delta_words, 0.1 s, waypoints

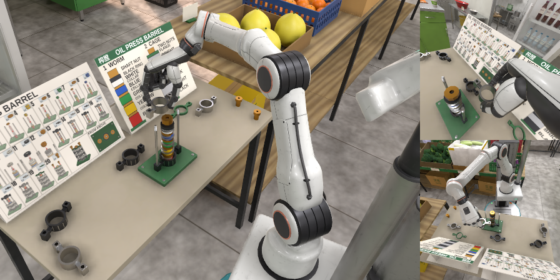R -124 768 1025, -4 94 -33, -99 0 12, 32, tips 21 29 177, 21 101 178, 9 64 89, -15 60 80, -31 59 73. Base. Camera 959, 4 67 74, 100 -6 0

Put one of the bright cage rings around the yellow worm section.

R right 14 up 51 near 42 tipnear 1 ccw 3 close 16t503529493i505472492m500500500r500500500l501500500 B500500500
